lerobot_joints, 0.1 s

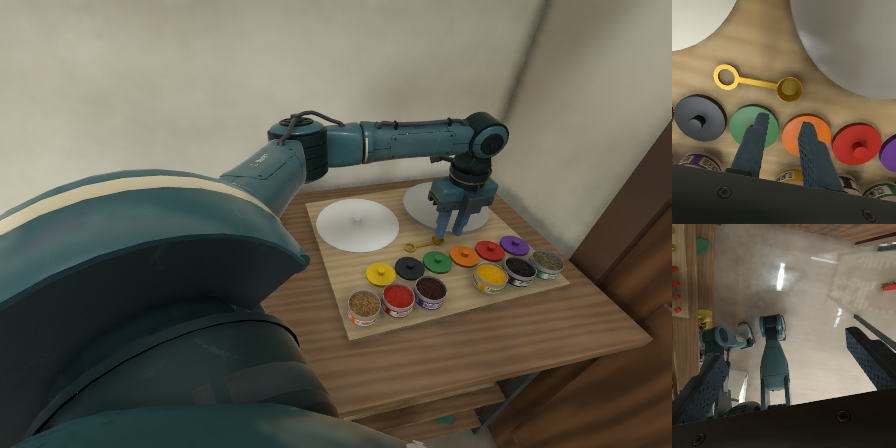R joints 103 62 -76 125 110 -107 66, 338 -239 251, 0 -1 -100, 1 -100 1, 110. L joints 77 48 -77 77 81 -92 96, 539 323 67, -2 1 -100, 93 -38 -2, 29. Torso joints 347. Base. Head 55 40. Camera 78 70 484, 43 63 -65, 82 -57 0
{"right_j1.pos": 103.4, "right_j2.pos": 61.5, "right_j3.pos": -76.1, "right_j4.pos": 124.6, "right_j5.pos": 110.5, "right_j6.pos": -107.3, "right_j7.pos": 66.5, "right_grip.pos": 100, "left_j1.pos": 76.6, "left_j2.pos": 47.6, "left_j3.pos": -77.2, "left_j4.pos": 76.8, "left_j5.pos": 80.6, "left_j6.pos": -91.8, "left_j7.pos": 95.9, "left_grip.pos": 26, "t1.pos": 346.6, "forward.pos": 0.0, "left.pos": 0.0, "turn_left.pos": 0.0, "pan.pos": 55.4, "tilt.pos": 40.3}

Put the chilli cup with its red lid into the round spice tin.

{"right_j1.pos": 103.4, "right_j2.pos": 61.6, "right_j3.pos": -76.1, "right_j4.pos": 124.6, "right_j5.pos": 110.5, "right_j6.pos": -107.3, "right_j7.pos": 66.4, "right_grip.pos": 100, "left_j1.pos": 77.4, "left_j2.pos": 37.6, "left_j3.pos": -77.4, "left_j4.pos": 64.5, "left_j5.pos": 78.5, "left_j6.pos": -90.8, "left_j7.pos": 93.5, "left_grip.pos": 26, "t1.pos": 346.6, "forward.pos": 0.0, "left.pos": -0.1, "turn_left.pos": 0.0, "pan.pos": 55.4, "tilt.pos": 40.3}
